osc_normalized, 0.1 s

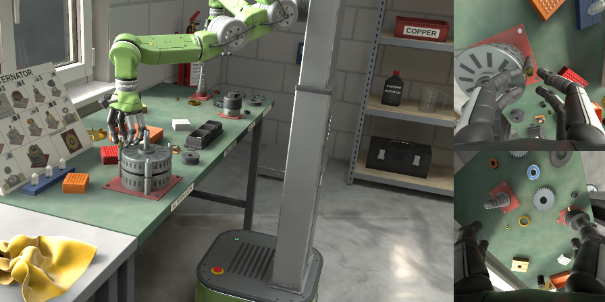R 397 -412 242, 0 0 -100, -87 49 0, 126, tips 19 -83 141, 18 82 142, -18 83 142, -18 -83 141. L 347 472 114, 0 0 -100, 93 -36 0, 23, tips 18 19 146, 18 -20 147, -18 -19 146, -18 20 147. Base. Camera -297 1672 614, 26 -90 -36, -95 -30 8

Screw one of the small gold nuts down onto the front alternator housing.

[0.000, 0.000, 0.000, 0.000, 0.000, 0.000, -1.00, 0.000, 0.000, 0.000, 0.000, 0.000, 0.000, 0.000, 0.000, 0.000, 0.000, 0.000, 0.000, 0.000, 0.000, 0.000, 0.000, 0.000, 0.000, 0.72, 0.000, -0.025, 0.000, 0.000, 0.037, -0.007, 0.000, 0.026, 0.000, 0.000, -0.027, 0.005, 0.000, 0.000, 0.000]
